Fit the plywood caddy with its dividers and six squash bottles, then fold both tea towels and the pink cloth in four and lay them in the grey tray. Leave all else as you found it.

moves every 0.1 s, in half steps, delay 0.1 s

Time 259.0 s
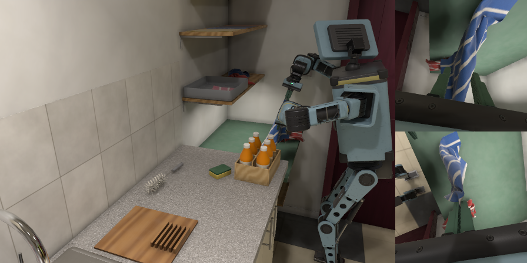C521 R636628721470595504416471546002e694578783 L622662677504570571405480524039e604609563

R513422523512496506500e527462499 L507494512512502490500
R513420523511496507500e529464497 L507492512514504491500
R513422523511498507500e529462494 L509490514514504491500
R512432518511498507500e523472497 L509494511511502491500
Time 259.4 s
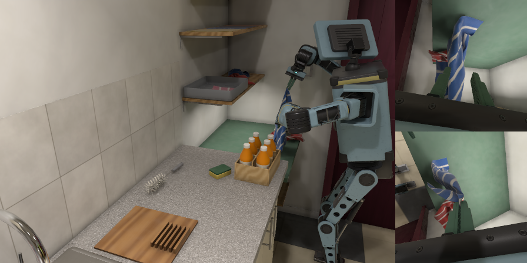C521 R639611725465593512417463541002e700570783 L623660679510562578404485524039e605611562

R510442515509498505500e517476496 L506494511511502494500
R507458512507498502500 L504496507509502495500
R505472509504500502500 L504496505505500496500
hold
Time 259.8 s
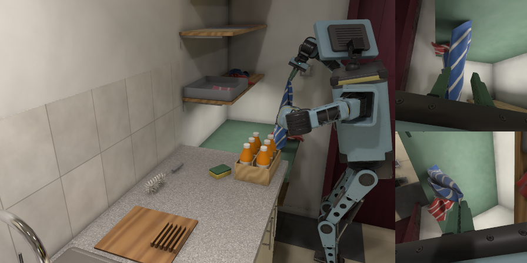C521 R641600728462591517417458537002e703566782 L625659681514557581404488525039e605612561

hold
R500500500 L500502500
hold
hold
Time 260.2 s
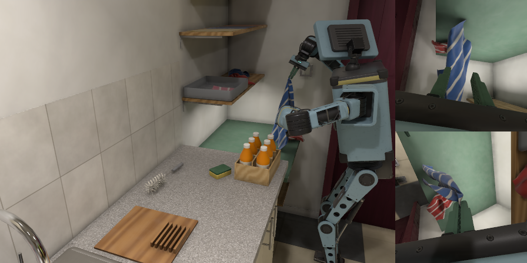C521 R641599729461591517418458538002e703566782 L625659681513556582404488524039e605612562

hold
hold
hold
hold
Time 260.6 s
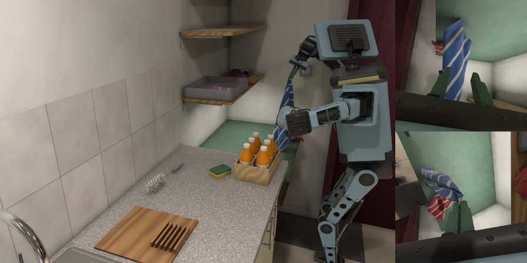C521 R641599729461591517418458538002e703566782 L625659681514556582404488524039e605612562

hold
hold
hold
hold
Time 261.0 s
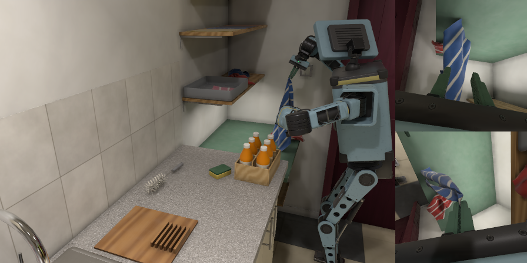C521 R641599729461591517418458538002e703566782 L625659681514556582404488524039e605612562

hold
hold
hold
hold
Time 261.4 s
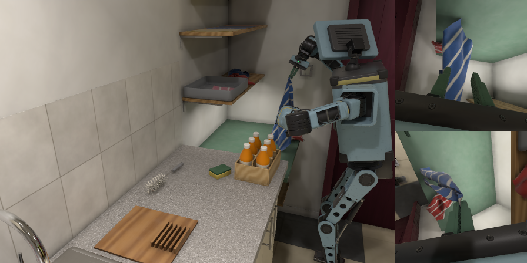C521 R641599729461591517418458538002e703566782 L625659681514556582404488524039e605612562

hold
hold
hold
hold
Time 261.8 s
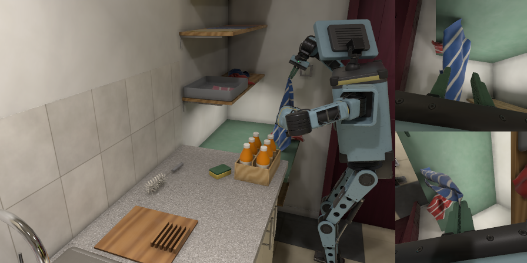C521 R641599729461591517418458538002e703566782 L625659681514556582404488524039e605612562

hold
hold
hold
hold
